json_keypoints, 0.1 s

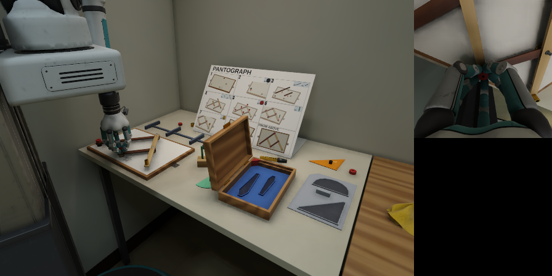R 194 280 833, 0 0 -100, -9 -100 0, 18, tips 0 -16 146, 14 -9 146, 13 11 146, -7 15 147, -16 -2 147. Base. Camera 35 -615 1266, 48 76 -43, 84 -54 -2
{"arm": {"points": [193.8, 280.0, 952.7, 195.8, 298.6, 832.7, 192.3, 261.2, 832.7], "thumb": [0.0, -16.5, 145.8], "index": [14.0, -8.7, 145.7], "middle": [13.0, 11.2, 146.1], "ring": [-6.8, 15.2, 146.7], "little": [-16.0, -2.3, 146.6]}, "base": [0.0, 0.0, 0.000]}

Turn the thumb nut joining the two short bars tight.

{"arm": {"points": [193.6, 279.8, 951.9, 195.4, 290.5, 831.9, 192.1, 268.4, 831.9], "thumb": [0.0, -10.8, 142.6], "index": [7.9, 3.9, 140.7], "middle": [0.8, 7.9, 141.1], "ring": [-6.9, 1.6, 140.7], "little": [-2.9, -8.2, 140.5]}}
